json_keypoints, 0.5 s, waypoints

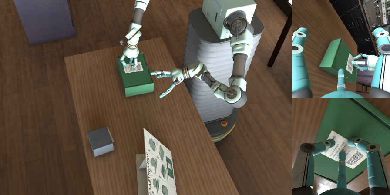R 593 -39 100, 13 -1 -99, -99 4 -13, 31, tips 0 -24 146, 21 12 146, -17 13 146. L 493 217 188, 92 -18 -35, 34 -7 94, 142, tips 0 82 147, 71 -41 146, -71 -41 146. Base. Camera 905 1323 1586, -18 -58 -80, -96 29 1
{"right": {"points": [576.7, -38.1, 219.4, 617.8, -40.0, 103.9, 567.7, -37.9, 97.1], "thumb": [0.0, -24.1, 146.1], "index": [21.3, 11.9, 146.2], "middle": [-17.2, 12.6, 146.1]}, "left": {"points": [383.1, 238.8, 230.3, 521.2, 211.6, 264.2, 465.5, 222.7, 112.4], "thumb": [0.0, 81.6, 146.7], "index": [70.9, -41.0, 146.4], "middle": [-71.0, -41.0, 146.2]}, "base": [0.0, 0.0, 0.000]}

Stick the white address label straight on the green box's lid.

{"right": {"points": [610.6, -40.7, 216.4, 653.7, -42.7, 101.3, 601.1, -40.4, 93.9], "thumb": [0.0, -24.2, 146.1], "index": [23.5, 10.6, 147.4], "middle": [-22.3, 9.8, 146.8]}, "left": {"points": [383.7, 238.8, 230.0, 521.8, 211.5, 263.7, 465.9, 222.7, 111.9], "thumb": [0.0, 81.6, 146.4], "index": [70.5, -40.9, 146.3], "middle": [-70.6, -41.0, 146.1]}, "base": [0.1, 0.1, 0.000]}
